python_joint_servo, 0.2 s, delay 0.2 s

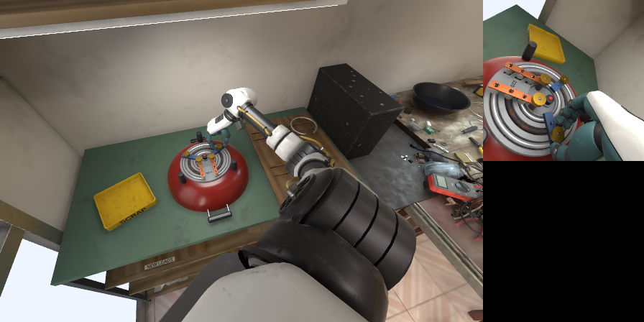R joints 17 47 83 72 -77 -48, 469 -450 137, -1 0 -100, 74 67 -1, 28, tips 15 25 124, 24 68 125, 6 68 125, -10 41 59, -22 41 53. Torso joints 455. Base. Head -51 51. Camera 39 -66 732, 40 -49 -78, -78 -63 0
arm.servo_j([0.294, 0.816, 1.453, 1.258, -1.345, -0.832])
arm.gripper.move(0.028)
arm.move_thumb(0.015, 0.025, 0.124)
arm.move_index(0.024, 0.068, 0.125)
arm.move_middle(0.006, 0.068, 0.125)
arm.move_ring(-0.010, 0.041, 0.059)
arm.move_little(-0.022, 0.041, 0.053)
torso.move(0.455)
base.move(0.000, 0.000, 0.000)
head.move(-0.890, 0.888)

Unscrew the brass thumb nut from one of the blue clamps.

arm.servo_j([0.074, 0.781, 1.739, 0.728, -1.126, 0.100])
arm.move_index(0.024, 0.068, 0.126)
arm.move_ring(-0.010, 0.040, 0.065)
arm.move_little(-0.021, 0.039, 0.058)
